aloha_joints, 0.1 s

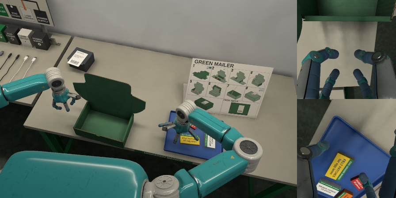R joints 57 76 -68 111 -96 76 -116, 407 -362 938, -1 1 -100, 96 -29 -1, 80, tips 0 -48 123, 96 0 109, 0 45 123, -96 0 108. L joints 68 48 -64 94 -99 90 -88, 485 206 973, 0 0 -100, -83 -56 0, 43, tips 0 28 123, 28 0 123, 0 -29 124, -28 0 123. Torso joints 510. Base. Camera -133 -191 1983, 57 -1 -82, 7 -100 6
[1.193, 0.831, -1.115, 1.637, -1.731, 1.576, -1.539, 0.34, 0.000, 0.028, 0.123, 0.028, 0.000, 0.123, 0.000, -0.029, 0.124, -0.028, 0.000, 0.123, 1.000, 1.334, -1.194, 1.941, -1.673, 1.328, -2.020, 0.63, 0.000, -0.048, 0.123, 0.096, 0.000, 0.109, 0.000, 0.045, 0.123, -0.096, 0.000, 0.108, 0.510, 0.000, 0.000, 0.000]

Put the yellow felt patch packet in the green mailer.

[1.194, 0.831, -1.115, 1.637, -1.731, 1.576, -1.538, 0.34, 0.000, 0.028, 0.123, 0.028, 0.000, 0.123, 0.000, -0.029, 0.124, -0.028, 0.000, 0.123, 0.960, 1.386, -1.195, 1.857, -1.655, 1.280, -2.319, 0.61, 0.000, -0.049, 0.123, 0.096, 0.000, 0.108, 0.000, 0.042, 0.123, -0.096, 0.000, 0.108, 0.510, 0.000, 0.000, 0.000]
